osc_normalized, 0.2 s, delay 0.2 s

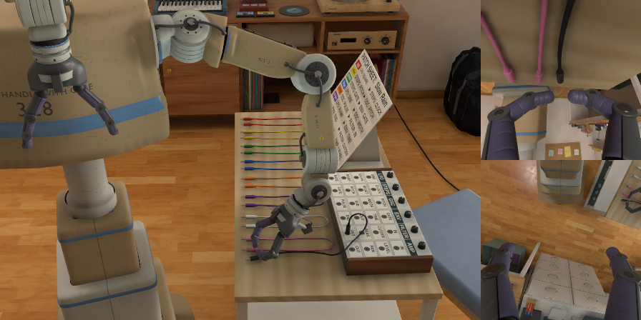R 284 11 1239, 0 0 -100, 0 100 0, 126, tips 0 -74 146, 0 74 147. L 201 381 770, -2 -65 -76, 100 -3 0, 16, tips 0 17 130, 0 -16 131. Base. Camera 1145 78 1732, -79 22 -57, 28 96 -2

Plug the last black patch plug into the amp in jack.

[0.000, 0.000, 0.000, 0.000, 0.000, 0.000, -1.00, 0.000, 0.000, 0.000, 0.000, 0.000, 0.000, 0.058, -0.003, -0.034, -0.016, -0.003, 0.005, 0.74, 0.000, 0.000, 0.000, 0.000, 0.000, 0.000, 0.000, 0.000, 0.000]
